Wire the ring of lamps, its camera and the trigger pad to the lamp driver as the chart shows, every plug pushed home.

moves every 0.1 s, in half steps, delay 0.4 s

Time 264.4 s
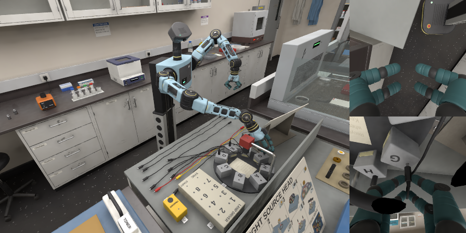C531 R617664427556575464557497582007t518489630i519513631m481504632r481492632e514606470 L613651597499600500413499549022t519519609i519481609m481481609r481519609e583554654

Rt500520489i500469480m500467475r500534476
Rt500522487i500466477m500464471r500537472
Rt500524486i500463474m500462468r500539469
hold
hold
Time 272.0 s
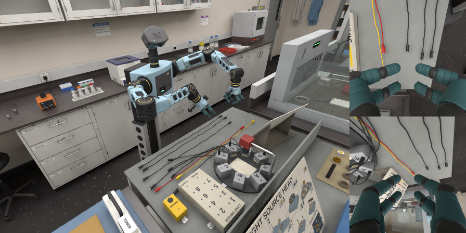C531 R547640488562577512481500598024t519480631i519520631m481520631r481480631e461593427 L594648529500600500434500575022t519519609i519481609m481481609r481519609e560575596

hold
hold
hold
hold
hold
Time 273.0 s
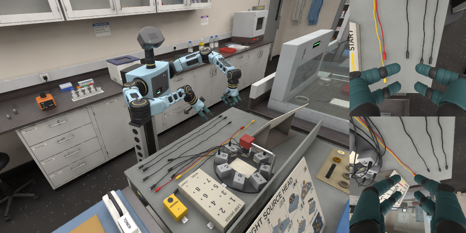C531 R544640485562578512481500598024t519480631i519520631m481520631r481480631e457593424 L591648526500600500434500575022t519519609i519481609m481481609r481519609e556575592

R463500477 L510536516e502508499
R466500480 L506526513
hold
hold
hold
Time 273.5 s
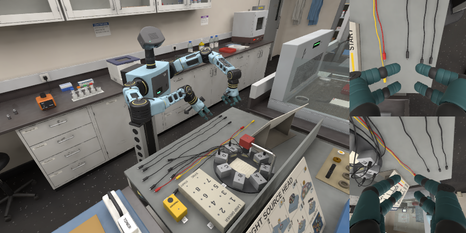C531 R542641484562578511481500598024t519480631i519520631m481520631r481480631e453593422 L592651527499600500434500575022t519519609i519481609m481481609r481519609e556576592

hold
hold
hold
hold
L496498501
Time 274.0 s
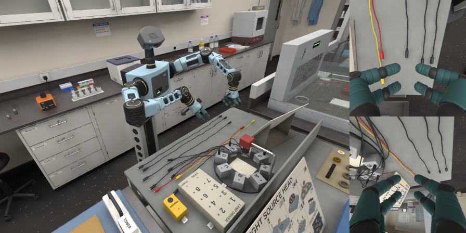C531 R539641482562578512481500598024t519480631i519520631m481520631r481480631e451593422 L592653528499600500434500575022t519519609i519481609m481481609r481519609e556576592

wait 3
L502496506499498498500
L508490516499494498500
L517480532497490497500e496486518
L528470552497484497500e490478533
L538458569494476496500e486470545
L545450588492470496500e479468558
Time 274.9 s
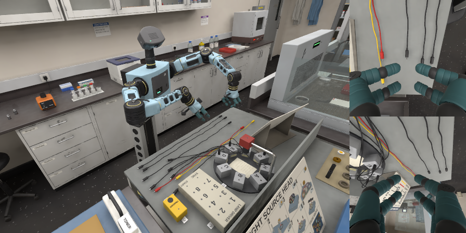C531 R539641482562578511481500598024t519480631i519520631m481520631r481480631e451593422 L592653528500600500433500575022t519519609i519481609m481481609r481519609e556576592

L543444604490464497500e473466570
L537444616485458499500e466470581
L529444623479452501500e457474593
L517450625472450505500e450486601
L505460621465448510500e445502605
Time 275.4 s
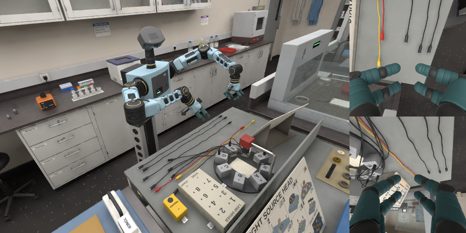C531 R539641482562578512481500598024t519480631i519520631m481520631r481480631e451593422 L600645542503600495422505562022t519519609i519481609m481481609r481519609e553571602

L490474607458448514500e442520604
L476490584452452520500e443540600
L465504554445458525500e447562592
R497500499 L457518523440464529500e455580579
L457532498442474528500e464598563
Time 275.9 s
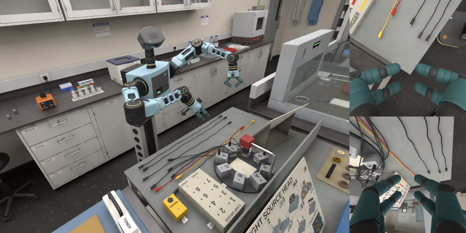C531 R539641482562578512481500598024t519480631i519520631m481520631r481480631e451593422 L605634569506597475404512526022t519519609i519481609m481481609r481519609e542566625

L466554493456488521500e484610539
Re504500499 L477582495477504514500e499622517
L483604487494518508500e519624494
L483614463506530504500e535622467
L483606432513540500500e550604443
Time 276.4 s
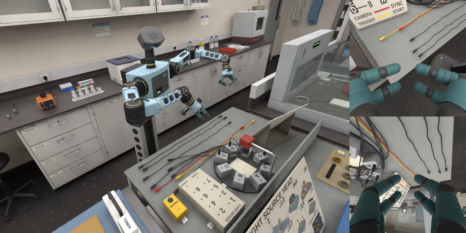C531 R539641482562578512481500598024t519480631i519520631m481520631r481480631e451593422 L598636577501578437400498495022t519519609i519481609m481481609r481519609e530581645

L481590407519546494500e562584422
L482568392523552488500e565558411
L486548391528554482500e571534398
L493526397532554476500e568512395
L500508407535550473500e560492397
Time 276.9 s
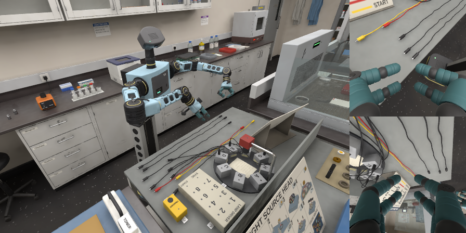C531 R539641482562578511481501598024t519480631i519520631m481520631r481480631e451593422 L594660570485576437401492514022t519519609i519481609m481481609r481519609e534608643

L508492419536546469500e555476399
L517480433535542467500e544466407
L522470446535536467500e534462414
L524464458531530468500e524462428
L521464470526524472500e518462441
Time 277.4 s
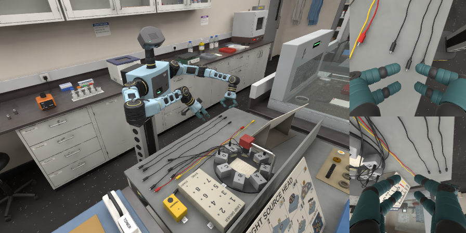C531 R539641482562578511481501598024t519480631i519520631m481520631r481480631e451593422 L593669547476591465415497552022t519519609i519481609m481481609r481519609e549615621

L518468479521518476500e514466453
L514474485517512482500
L509482490511506488500
L503490497
hold
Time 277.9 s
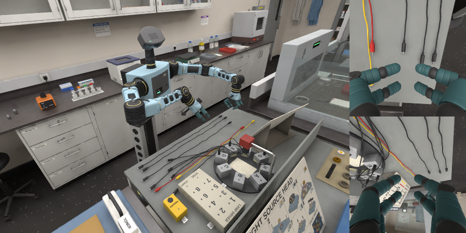C531 R539641482562578511481500598024t519480631i519520631m481520631r481480631e451593422 L599663537493600494431500572022t519519609i519481609m481481609r481519609e557607603

hold
L498532501
R498500501502500499500 L498566501
R500500500 L498590501
L498588501
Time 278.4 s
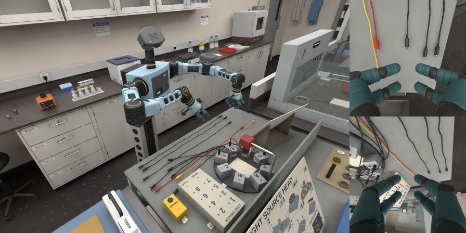C531 R539641482562578511481500598024t519480631i519520631m481520631r481480631e451593422 L601660536500600500434499575022t519519609i519481609m481481609r481519609e558604599

L496560501
L496528501
hold
hold
hold
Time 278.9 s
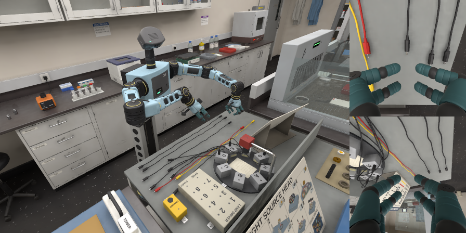C531 R539641482562577512481500598024t519480631i519520631m481520631r481480631e450593422 L601675535499600501434499575022t519519609i519481609m481481609r481519609e558609597

L491518492499504498500
L484536484
L482546483499504498500
L485544486497504499500e497514484
L489536491
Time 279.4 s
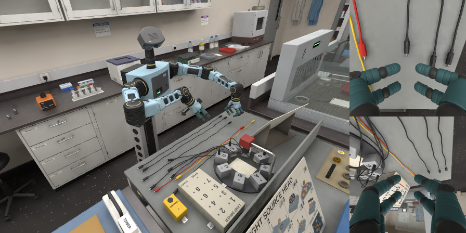C531 R539641482562577512481500598024t519480631i519520631m481520631r481480631e450593422 L601678535500600500434500575022t519519609i519481609m481481609r481519609e557611597

L492530496
L496526499
L498520501
L498516501
L498514501
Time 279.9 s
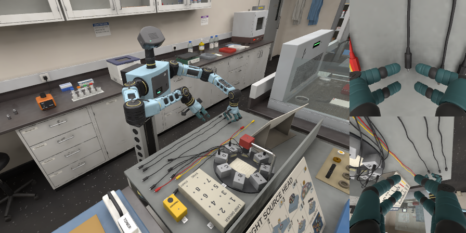C531 R539641482562577512481500598024t519480631i519520631m481520631r481480631e451593422 L598687532500600499436501577022t519519609i519481609m481481609r481519609e557614595

hold
hold
hold
hold
Lt500496500i500505500m500505500r500496500
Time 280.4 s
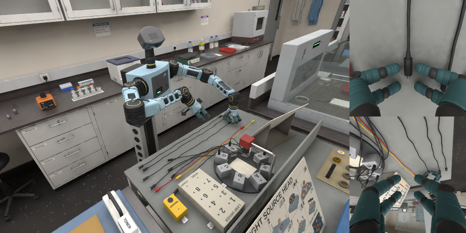C531 R539641482562577512481500598024t519480631i519520631m481520631r481480631e451593422 L598691532501600499436501577021t519519609i519481609m481481609r481519609e556616594

hold
Lt500496500i500505500r500496500
Lt500496501i500504501m500504501r500496501
Lt500496501i500504501m500504501r500496501
Lt500501501i500499501m500504501r500496501
Li500499500m500505500r500495500
Lm500505500r500495500
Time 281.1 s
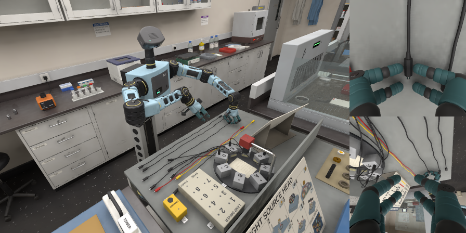C531 R539641482562577512481500598024t519480631i519520631m481520631r481480631e451593422 L598692532501600499436501577013t519515608i519486608m481485608r481515608e556616593

Lm500505500r500495500
Lm500504500r500496500
Lt500499500i500503499m500501499r500499499
Lt500496497i500507495m500505495r500495495
Lt500493495i500512492m500509492r500491492
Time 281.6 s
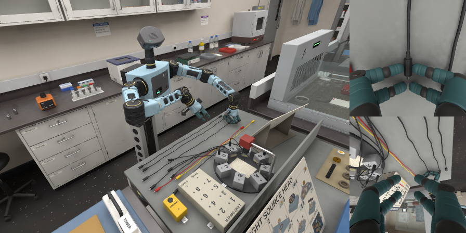C531 R539641482562577512481500598024t519480631i519520631m481520631r481480631e451593422 L598691532501600499436501577011t519514608i519487609m481492609r481508609e556616593

Lt500493495m500510491r500490491
Lm500510493r500491493
Lm500509493
hold
hold
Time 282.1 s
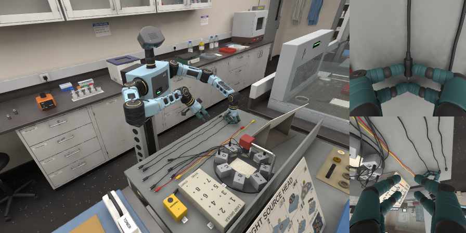C531 R539641482562577512481500598024t519480631i519520631m481520631r481480631e451593422 L598692532501600499436501577008t519513607i519489607m481495607r481506607e556616593

L499490503
L497480503
L496470499498498501500
L495468497494496502500
L492466494487492504500
L487464492480488509500
L481464487470486512500
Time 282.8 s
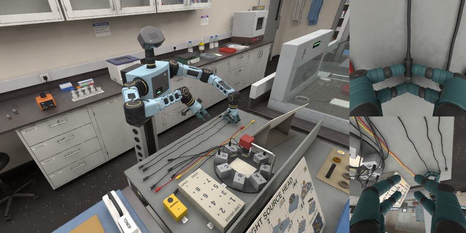C531 R539641482562577512481500598024t519480631i519520631m481520631r481480631e451593422 L598690532501600499436501577007t519513607i519489607m481495607r481506607e556616594

L480466486467484513500
L480468484465482514500
L477468481463480515500
L473470477463480515500
L473472477462480513500e489504542
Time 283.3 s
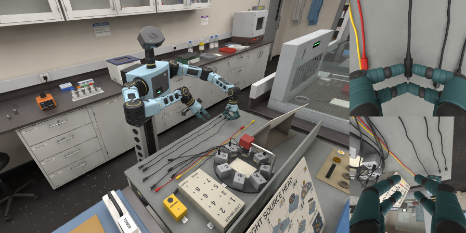C531 R539641482562577512481500598024t519480631i519520631m481520631r481480631e450593422 L596682530496599485430508571007t519513607i519489607m481495607r481506607e556614600

L473474475462480513500
L472474474463480515500
L472474474463480515500
L472474474463480515500
L472474474460480513500
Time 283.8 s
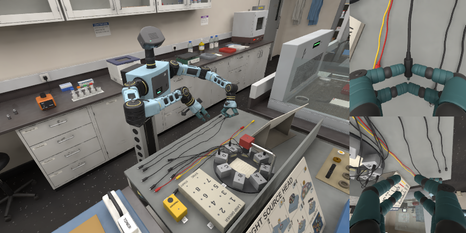C531 R539641482562577512481500598024t519480631i519520631m481520631r481480631e450593422 L591675524491590456419519555007t519513607i519489607m481495607r481506607e553616610

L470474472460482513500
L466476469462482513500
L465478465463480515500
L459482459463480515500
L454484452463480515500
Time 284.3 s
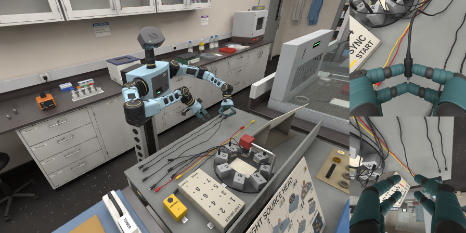C531 R539641482562577512481500598024t519480631i519520631m481520631r481480631e450593422 L585669517492572431409523535007t519513607i519489607m481495607r481506607e550618619

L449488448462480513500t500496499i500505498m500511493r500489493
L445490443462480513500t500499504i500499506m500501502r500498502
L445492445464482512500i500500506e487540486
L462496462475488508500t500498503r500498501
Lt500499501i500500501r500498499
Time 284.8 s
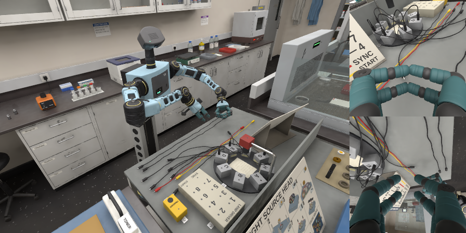C531 R539641482562577512481500598024t519480631i519520631m481520631r481480631e451593422 L577664507498548413403520514000t519508605i519496603m481495607r481506607e545622623

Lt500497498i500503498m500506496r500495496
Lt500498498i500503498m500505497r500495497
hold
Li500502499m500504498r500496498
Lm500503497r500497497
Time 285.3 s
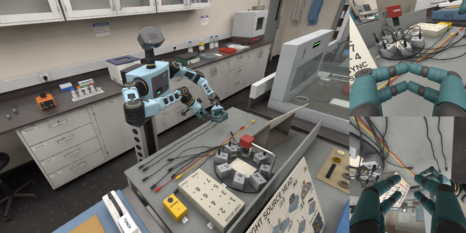C531 R539641482562577512481500598024t519480631i519520631m481520631r481480631e451593422 L569663498504531405401515500000t519508610i519494609m481494610r481506610e543629621

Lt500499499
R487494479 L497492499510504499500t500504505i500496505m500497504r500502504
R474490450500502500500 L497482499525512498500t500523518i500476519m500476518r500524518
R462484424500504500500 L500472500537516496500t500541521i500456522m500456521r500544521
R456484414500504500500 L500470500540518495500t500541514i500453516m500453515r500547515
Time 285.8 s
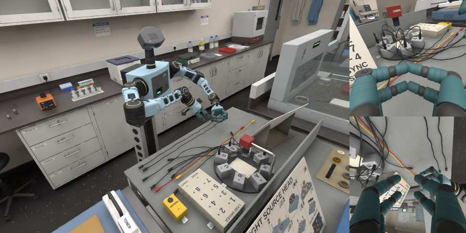C531 R539641482562577512481500598024t519480631i519520631m481520631r481480631e451593422 L569663498504530405401515500000t519507609i519495609m481494610r481506610e543629621

R456484414500504500500 L502470499542518494500
R458484415500504500500 L502468499542518494500t500514500i500482500m500482500r500517500
R458482415500504500500 L502468499542518494500m500493499
R458482415500504500500 L502468499542518494500
R458484415500504500500 L502468499543518496500r500501500
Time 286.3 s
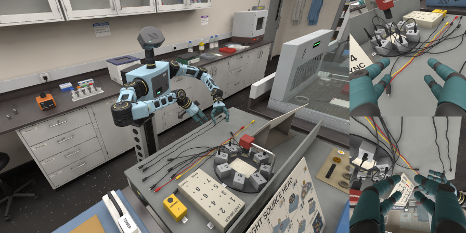C531 R533638468562577511483500599024t519480631i519520631m481520631r481480631e437594419 L569659498496550413402516514080t519549631i519453632m481453632r481548632e549619619

R458484415498504501500 L502468499543518496500
R458484415498506501500 L501466497542518494500
R458484415 L501466497542518494500
R459482417500504500500 L501466497540518495500
R458482419500504500500 L501466497540518495500
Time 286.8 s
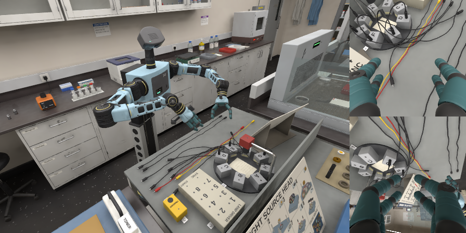C531 R524634448563577510486499599024t519480631i519520631m481520631r481480631e417595421 L569653498487576436406511532100t519558631i519442631m481442631r481558631e555611609

R469486439 L499474498530514496500e502464438
R483492468 Le500478464
L499494503506502498500
L499500504
hold
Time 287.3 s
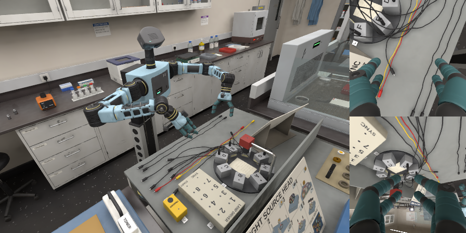C531 R515631428563577507489499599024t519480631i519520631m481520631r481480631e405596425 L570646498483592465412502547100t519558631i519442631m481442631r481558631e559602593

hold
hold
hold
L499500503
hold
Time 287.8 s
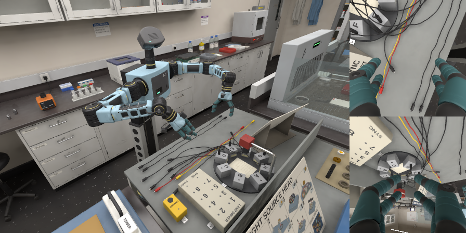C531 R514630426563577507489500599024t519480631i519520631m481520631r481480631e403596426 L570645498484594470413500549100t519558631i519442631m481442631r481558631e559599588

hold
R520500540 L512500523504490501500
R543500576500498500500 L525498542510480499500
R558498603 L534498556514474497500
R562498610500496500500e580486475 L535498560514474497500
R561500610500496500500e589482476 L535502560514474497500
R559502607500496500500e597480480 L533504559514474497500
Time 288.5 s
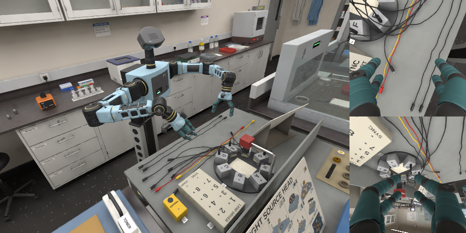C531 R515630427563577507490500599024t519480631i519520631m481520631r481480631e404596426 L570645498484594471412500547100t519558631i519442631m481442631r481558631e559599589

R557504607500496500500e607482487 L530508557514472497500
R559506607499496498500e612484494 L532508557514472497500
R559508607499496498500 L532510557514472497500
R559510607 L532512557514474497500
R559510607502496499500 L532512557516474497500
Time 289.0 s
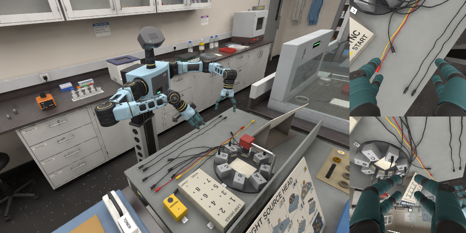C531 R530631453562578508487500599024t519480631i519520631m481520631r481480631e427592420 L579646513491597479403497526100t519558631i519442631m481442631r481558631e559597598

R559510607502496499500 L531512555516474497500e498494513
R557514605502496499500 L531516555514472497500e499496511
R556518603499496498500 L531520553514472497500e498500513
R555530600499496498500 L531532553514474497500e499504509
R550538591499496498500 L527538550514476497500
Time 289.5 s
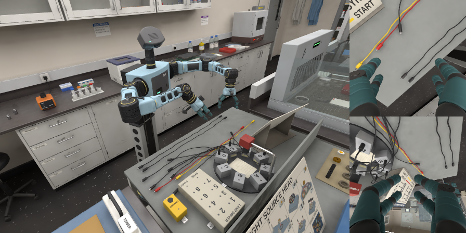C531 R544633477562578510484500599024t519480631i519520631m481520631r481480631e454590423 L587649526497599488400497504100t519558631i519442631m481442631r481558631e558597603

R534530562 L518530534510484499500
R514514529 L506514517506492498500
hold
hold
hold
